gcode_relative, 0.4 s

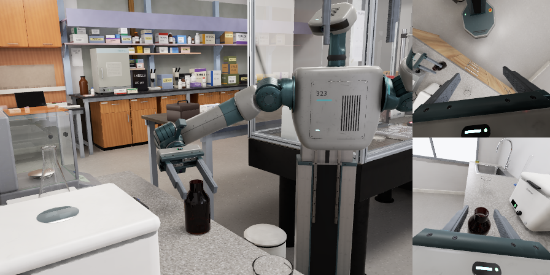R 570 -415 1028, 74 54 -41, 59 -81 0, 75. L 522 -34 1399, 0 0 -100, 0 100 0, 128. Camera 1419 -226 1351, -96 -19 -21, -19 98 -3

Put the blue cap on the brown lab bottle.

T1 G91 G1 X-8.1 Y-5.9 Z5.8
T2 G91 G1 X0.3 Y-6.6 Z-10.8 A-1.8 B1.5 C2.0 S105.0
